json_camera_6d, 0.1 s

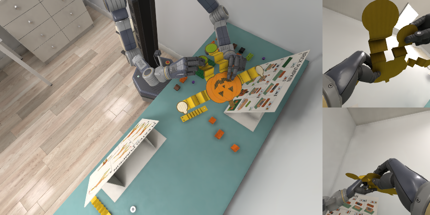R 170 -187 665, 99 -10 12, 12 -6 -99, 0, tips 15 42 124, 22 52 125, 5 51 125, -10 43 56, -22 42 51. L 290 -128 665, -18 95 -26, -2 26 97, 0, tips 15 -39 124, 23 -50 125, 6 -48 124, -10 -40 60, -20 -39 54. Base. Camera 920, -4 -37 -93
{"right": {"position": [0.170, -0.187, 0.665], "rotation": [-0.108, -0.993, 0.042, 0.119, -0.055, -0.991], "gripper": 0.000, "thumb": [0.015, 0.042, 0.124], "index": [0.022, 0.052, 0.125], "middle": [0.005, 0.051, 0.125], "ring": [-0.010, 0.043, 0.056], "little": [-0.022, 0.042, 0.051]}, "left": {"position": [0.290, -0.128, 0.665], "rotation": [-0.984, -0.175, 0.029, -0.019, 0.261, 0.965], "gripper": 0.000, "thumb": [0.015, -0.039, 0.124], "index": [0.023, -0.050, 0.125], "middle": [0.006, -0.048, 0.124], "ring": [-0.010, -0.040, 0.060], "little": [-0.020, -0.039, 0.054]}, "base": [0.000, 0.000, 0.000]}

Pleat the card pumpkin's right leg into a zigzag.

{"right": {"position": [0.174, -0.180, 0.659], "rotation": [-0.078, -0.992, -0.100, 0.178, 0.085, -0.980], "gripper": 0.001, "thumb": [0.019, 0.072, 0.107], "index": [0.020, 0.037, 0.118], "middle": [0.005, 0.036, 0.116], "ring": [-0.010, 0.043, 0.056], "little": [-0.021, 0.042, 0.051]}, "left": {"position": [0.290, -0.128, 0.665], "rotation": [-0.984, -0.175, 0.029, -0.018, 0.262, 0.965], "gripper": 0.000, "thumb": [0.019, -0.069, 0.108], "index": [0.019, -0.033, 0.118], "middle": [0.004, -0.034, 0.116], "ring": [-0.010, -0.041, 0.059], "little": [-0.019, -0.038, 0.054]}, "base": [0.000, 0.000, 0.000]}
